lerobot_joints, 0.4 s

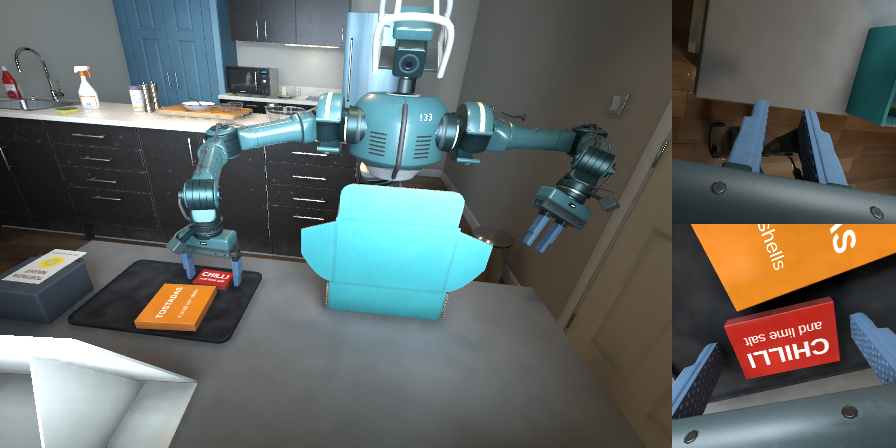R joints 72 63 -79 82 82 -85 21, 484 -426 20, -2 -2 -100, -4 -100 2, 103. L joints 69 91 -68 123 104 -63 32, 387 310 134, 27 -42 -87, 0 -90 44, 26. Torso joints 336. Base. Camera 1047 -106 477, -89 -6 -46, -10 99 5
{"right_j1.pos": 71.7, "right_j2.pos": 63.3, "right_j3.pos": -79.2, "right_j4.pos": 82.2, "right_j5.pos": 82.0, "right_j6.pos": -84.9, "right_j7.pos": 21.1, "right_grip.pos": 94, "left_j1.pos": 68.6, "left_j2.pos": 91.1, "left_j3.pos": -68.2, "left_j4.pos": 122.9, "left_j5.pos": 104.3, "left_j6.pos": -63.1, "left_j7.pos": 32.3, "left_grip.pos": 24, "t1.pos": 336.1, "forward.pos": 0.0, "left.pos": 0.0, "turn_left.pos": 0.0}

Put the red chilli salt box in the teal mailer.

{"right_j1.pos": 71.7, "right_j2.pos": 63.3, "right_j3.pos": -79.2, "right_j4.pos": 82.2, "right_j5.pos": 82.0, "right_j6.pos": -84.9, "right_j7.pos": 21.1, "right_grip.pos": 64, "left_j1.pos": 68.6, "left_j2.pos": 91.0, "left_j3.pos": -68.2, "left_j4.pos": 122.9, "left_j5.pos": 104.3, "left_j6.pos": -63.2, "left_j7.pos": 32.4, "left_grip.pos": 24, "t1.pos": 336.1, "forward.pos": 0.0, "left.pos": 0.0, "turn_left.pos": 0.0}
